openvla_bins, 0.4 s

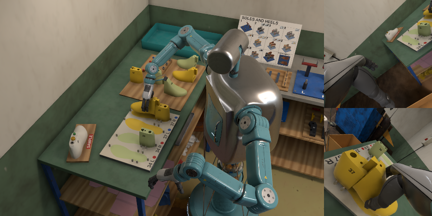R -79 -13 2031, 1 73 68, -35 64 -69, 66, tips 16 5 125, 22 83 126, 4 87 125. L 20 314 1357, 3 74 68, 96 18 -23, 96, tips 15 12 123, 21 -106 124, 4 -106 125. Base. Camera 2246, -3 -74 -67

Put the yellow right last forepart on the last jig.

128 130 129 128 128 128 136 128 128 128 128 128 128 128 128 128 128 128 128 128 128 128 255 128 128 128 128 128 128 128 128 128 128 128 128
